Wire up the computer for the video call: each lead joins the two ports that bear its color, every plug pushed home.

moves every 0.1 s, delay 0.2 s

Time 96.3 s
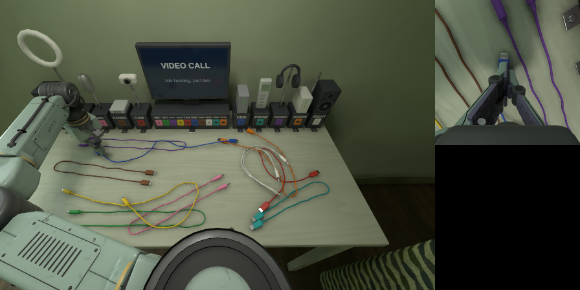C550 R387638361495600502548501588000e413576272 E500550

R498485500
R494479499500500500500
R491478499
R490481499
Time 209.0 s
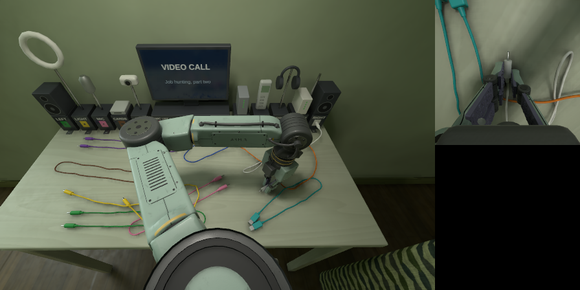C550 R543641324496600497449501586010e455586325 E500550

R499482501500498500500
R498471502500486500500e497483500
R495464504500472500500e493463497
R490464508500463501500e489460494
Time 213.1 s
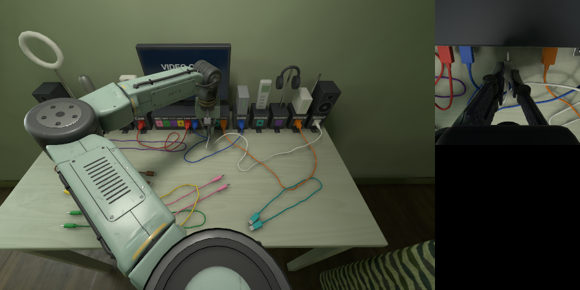C550 R491632381499600509600501502010e434560307 E500550

R500500506
R500500506501500500500
R500500506
R500500506
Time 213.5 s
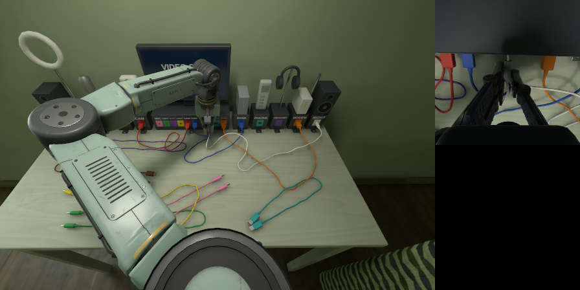C550 R491632383499600509600500503010e435561308 E500550

R500500507501500500500
R500500508502500500500
R500499508
R500499509502500500500e503496502
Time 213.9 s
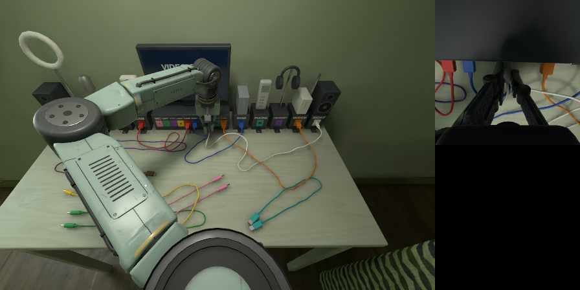C550 R491632385499600510600500503010e436561309 E500550

R500499511
R500500513
R500500513
R499500511
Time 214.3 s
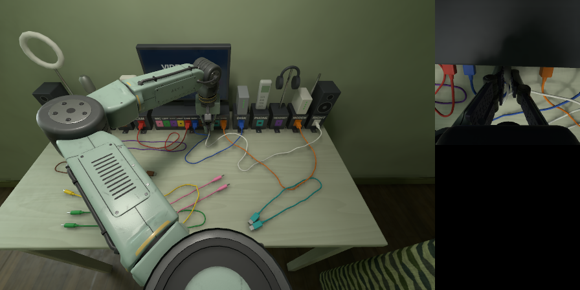C550 R491633387499600509600500503010e437561310 E500550

R500501501500500500500
hold
hold
hold
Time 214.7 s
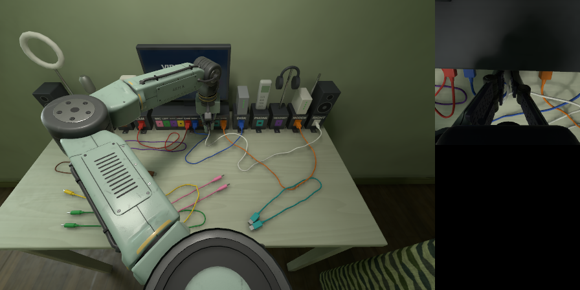C550 R491632387499600508600501503010e438561311 E500550

hold
hold
R500500500500500500500
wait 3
R500500500500500500510
R500501500500500500506
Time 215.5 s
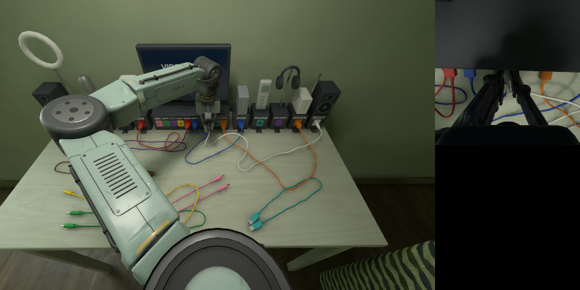C550 R491632387499600508600501503010e438561310 E500550

R500500500
R500494498
R501486494500501499522
R503480481500507499500
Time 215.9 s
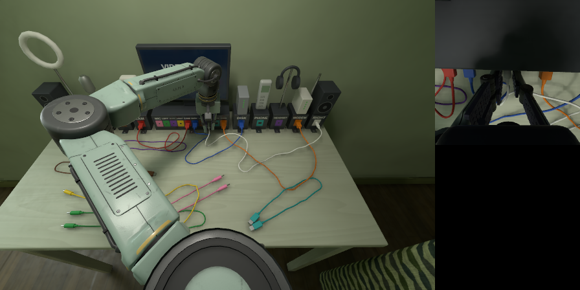C550 R491633387499600508600501503016e438561310 E500550

R507480467500516500500e487487482
R515487461500525500500e488490483
R524494461500533500500e492497489
R528500465499537500500e496503496
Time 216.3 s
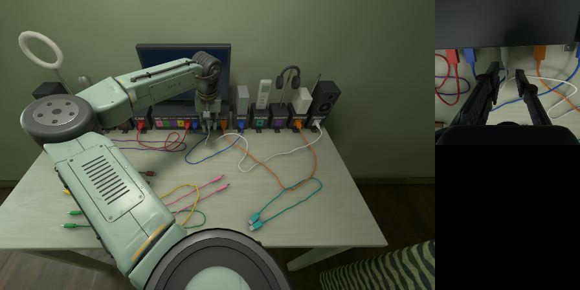C550 R493626379501600508600500492031e434557306 E500550

R529501468499539500500e498506500
R528501469499540500500e501506503
R526501472499540500500e502505504
R525501473499540500500
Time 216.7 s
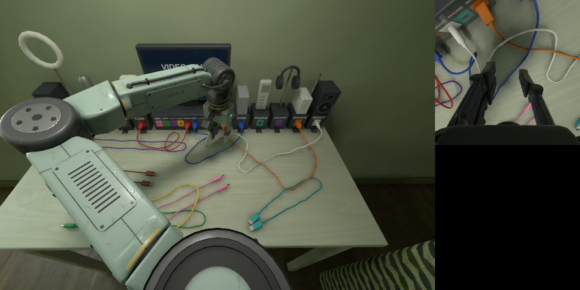C550 R504624364504600507582501443038e431557302 E500550

R524501473499540500500
R522501475500539500500
R522501476500540500500e507505509
R522500476499540501500e510503512
